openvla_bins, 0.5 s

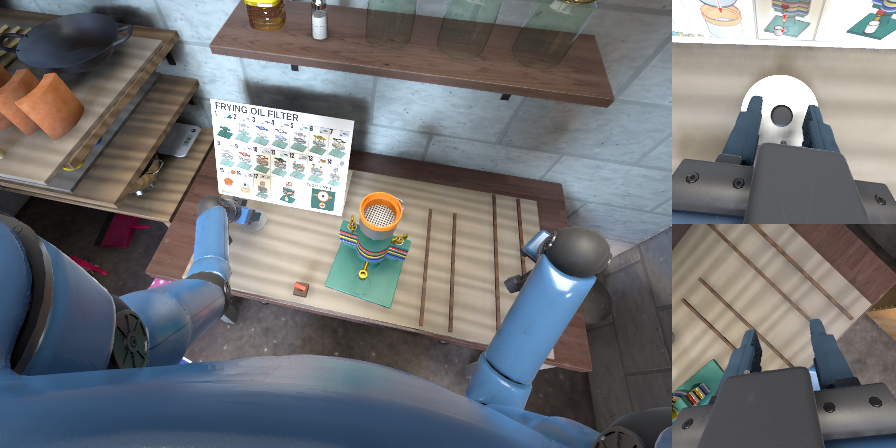R 434 78 672, 36 17 92, 65 66 -37, 50. L -286 -34 1059, 18 2 98, 93 32 -18, 42. Base. Camera 1734, 0 -49 -87

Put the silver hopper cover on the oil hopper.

128 128 128 128 128 128 136 128 135 143 128 128 128 6 128 128 128
